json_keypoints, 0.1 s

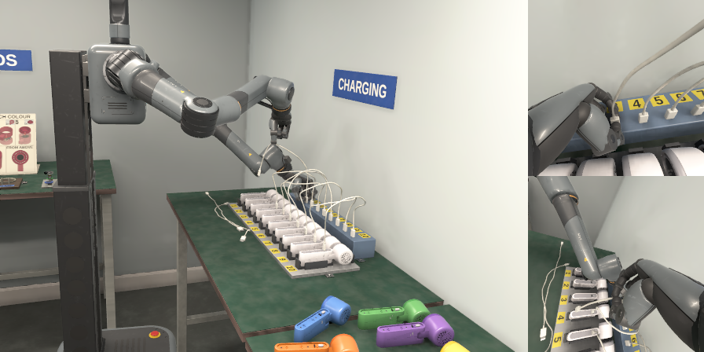R 560 -103 302, -8 1 -100, 42 91 -3, 0, tips 18 38 108, 24 50 109, 6 45 63, -14 43 56. L 716 -34 67, 13 -45 -88, -94 -34 3, 0, tips 19 -34 107, 25 -53 109, 6 -45 64, -14 -43 56. Base. Camera 145 -1721 627, 22 94 -25, 97 -22 5
{"right": {"points": [569.9, -104.1, 421.7, 555.6, -112.2, 302.4, 564.1, -94.1, 301.8], "thumb": [17.6, 37.9, 107.7], "index": [24.2, 50.0, 109.0], "middle": [5.6, 45.1, 63.4], "ring": [-13.6, 42.7, 56.1]}, "left": {"points": [700.6, 20.6, 172.7, 707.0, -37.2, 67.2, 725.8, -30.5, 66.6], "thumb": [18.6, -34.3, 106.6], "index": [24.5, -53.4, 108.5], "middle": [5.6, -44.7, 63.9], "ring": [-13.6, -43.3, 56.2]}, "base": [0.0, 0.0, 0.000]}

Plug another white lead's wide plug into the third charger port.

{"right": {"points": [572.6, -104.1, 420.7, 558.1, -112.2, 301.4, 566.6, -94.1, 300.8], "thumb": [20.5, 53.4, 98.5], "index": [23.2, 35.5, 98.0], "ring": [-13.4, 42.6, 56.4]}, "left": {"points": [700.4, 19.8, 169.1, 705.9, -36.9, 63.0, 725.2, -30.0, 62.3], "thumb": [19.5, -50.3, 99.7], "index": [23.5, -38.4, 99.5], "middle": [5.6, -44.8, 63.8], "ring": [-13.5, -43.4, 56.1]}}
